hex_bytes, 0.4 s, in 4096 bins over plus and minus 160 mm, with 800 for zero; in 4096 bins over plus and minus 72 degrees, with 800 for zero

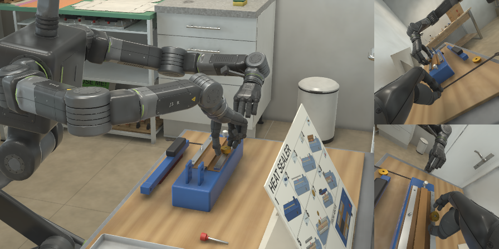R 98 653 1399, 1 100 1, 67 -1 74, 45, tips 15 17 124, 24 77 126, 7 76 125, -9 40 66, -21 39 59. L 153 684 1623, -13 93 -36, 30 38 88, 0, tips 13 -42 124, 24 -47 125, 6 -53 125, -10 -42 60, -22 -41 54. Base. Camera 753, 0 39 92, 100 1 0

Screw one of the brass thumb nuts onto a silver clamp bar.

8CD9297E07158037EB8758008008008008008008008008008008008008008008008037F97FF800800800FFF800800800800800800800800800800800800800800800800800800
